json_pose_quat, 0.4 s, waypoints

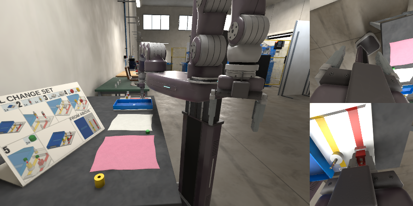R -79 -689 889, 0 -1 -100, -42 -91 1, 25. L 140 373 1070, 1 1 -100, 64 -77 0, 94. Base. Camera 501 594 1236, -47 -83 -29, -87 49 1
{"right": {"position": [-0.079, -0.689, 0.889], "rotation": [0.003, 0.976, -0.218, 0.001], "gripper": 0.025}, "left": {"position": [0.140, 0.373, 1.070], "rotation": [0.003, -0.940, -0.340, -0.005], "gripper": 0.094}, "base": [0.000, 0.000, 0.000]}

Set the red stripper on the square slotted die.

{"right": {"position": [-0.079, -0.690, 0.888], "rotation": [0.003, 0.976, -0.218, 0.002], "gripper": 0.052}, "left": {"position": [0.140, 0.372, 1.070], "rotation": [0.003, -0.940, -0.340, -0.004]}}
